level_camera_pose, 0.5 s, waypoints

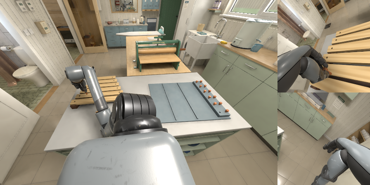R 540 248 -85, 0 100 0, 99 0 12, 96, tips 17 -13 122, 29 106 123, 6 107 125, -18 107 121. L -393 460 493, 1 100 0, 72 -1 -69, 8, tips 17 -36 124, 25 -60 124, 6 -60 125, -14 -43 56. Base. Head 83 45. Camera 587, 0 70 71, 100 0 0
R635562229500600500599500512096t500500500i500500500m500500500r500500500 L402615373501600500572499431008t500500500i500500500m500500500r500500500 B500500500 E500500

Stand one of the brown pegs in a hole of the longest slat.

L380618363500600500579500439000t502481493i499508497m500510495
